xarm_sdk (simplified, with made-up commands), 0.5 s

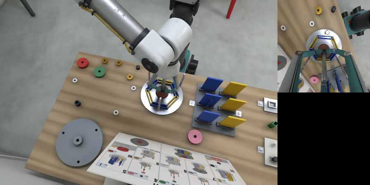R 459 33 75, 0 0 -100, -64 77 0, 16, tips 0 -12 199, 13 9 200, -14 8 199. Camera 782 75 738, -37 -17 -91, -35 94 -3
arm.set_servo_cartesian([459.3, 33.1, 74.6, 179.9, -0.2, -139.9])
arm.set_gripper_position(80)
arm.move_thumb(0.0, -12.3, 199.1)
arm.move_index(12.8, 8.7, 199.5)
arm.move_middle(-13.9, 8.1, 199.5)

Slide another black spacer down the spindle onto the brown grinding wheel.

arm.set_servo_cartesian([459.7, 32.9, 60.8, 180.0, 0.0, -140.0])
arm.set_gripper_position(6)
arm.move_thumb(0.0, -6.5, 197.3)
arm.move_index(4.8, 3.7, 196.5)
arm.move_middle(-4.1, 2.2, 196.2)
